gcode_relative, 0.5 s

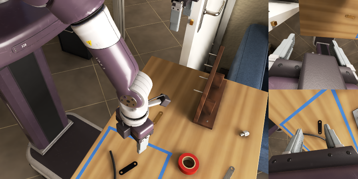R 502 -90 102, 0 1 -100, 95 -31 -1, 55. L 446 293 270, 0 0 -100, 0 -100 0, 94. Base. Camera 674 -374 702, -34 56 -75, 85 53 1

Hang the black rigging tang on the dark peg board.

T1 G91 G1 X0.3 Y-41.9 Z-29.2 A-0.1 B-0.5 C-5.1 S55.1
T2 G91 G1 X0.1 Y-0.3 Z0.1
